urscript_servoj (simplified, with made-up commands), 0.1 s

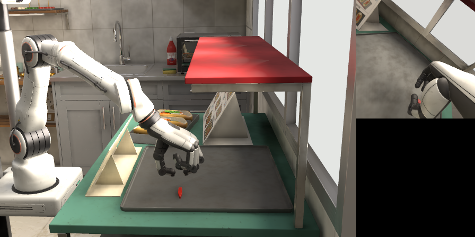R joints 35 15 94 20 56 -78, 625 -259 40, 0 1 -100, 99 17 0, 9, tips 24 44 155, 25 89 156, 9 61 106, -14 57 94, -30 56 84. Torso joints 341. Base. Camera 720 -1406 540, -8 96 -27, 100 8 -2
servoj([0.6111, 0.2701, 1.6441, 0.3572, 0.9809, -1.3643])
rq_move(238)
set_thumb([0.024, 0.044, 0.155])
set_index([0.025, 0.089, 0.156])
set_middle([0.009, 0.061, 0.106])
set_ring([-0.014, 0.057, 0.094])
set_little([-0.030, 0.056, 0.084])
set_torso([0.341])
set_base([0.000, 0.000, 0.0000])

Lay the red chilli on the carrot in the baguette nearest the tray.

servoj([0.6433, 0.3201, 1.5787, 0.3276, 0.9673, -1.3179])
set_thumb([0.024, 0.044, 0.154])
set_index([0.025, 0.088, 0.156])
set_middle([0.009, 0.062, 0.106])
set_ring([-0.014, 0.057, 0.093])
set_little([-0.030, 0.056, 0.085])
set_base([0.000, 0.000, 0.0005])
